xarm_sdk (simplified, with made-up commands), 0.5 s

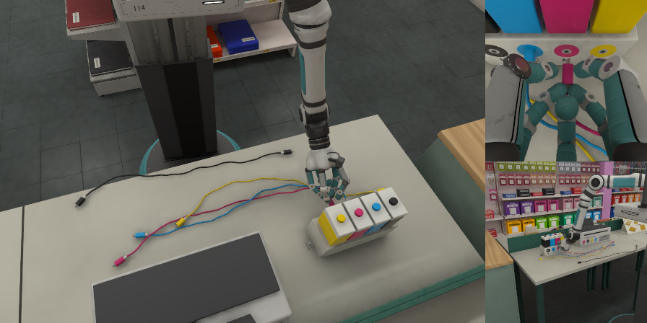R 578 407 64, 75 10 -66, -45 -65 -61, 24, tips 0 -28 146, 27 -9 147, 5 9 145, 13 -17 93, -6 -2 144. Camera 920 45 897, -51 13 -85, 19 98 4
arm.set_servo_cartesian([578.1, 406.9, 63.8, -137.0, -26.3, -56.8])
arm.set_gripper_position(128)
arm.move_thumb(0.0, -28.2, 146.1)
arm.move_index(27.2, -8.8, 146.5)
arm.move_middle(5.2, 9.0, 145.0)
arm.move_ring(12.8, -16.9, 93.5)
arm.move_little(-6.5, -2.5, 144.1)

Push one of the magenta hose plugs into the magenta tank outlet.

arm.set_servo_cartesian([593.3, 410.2, 59.8, -136.5, -26.3, -55.8])
arm.set_gripper_position(46)
arm.move_thumb(0.0, -28.3, 146.1)
arm.move_index(27.1, -8.5, 146.5)
arm.move_middle(-2.5, 0.1, 137.6)
arm.move_ring(12.8, -16.9, 93.3)
arm.move_little(1.9, 4.1, 137.9)
